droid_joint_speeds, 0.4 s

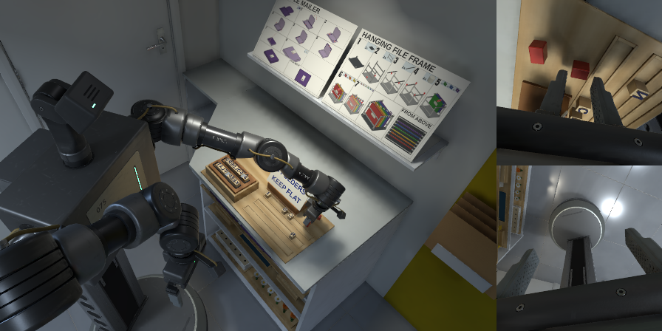R joints 144 16 -115 129 -50 35 -156, 371 -110 434, 0 0 -100, 0 -100 0, 110. L joints 78 17 -137 28 -64 36 89, 595 426 49, -20 8 -98, -37 -93 0, 31. Torso joints 815. Camera 597 -426 1223, -20 65 -73, 94 33 3

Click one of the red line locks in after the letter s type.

[0.00, 0.00, 0.00, 0.00, 0.00, 0.00, 0.00, 0.00, -0.06, 0.00, 0.02, -0.04, 0.05, -0.03, 0.01, 0.87, 0.000]
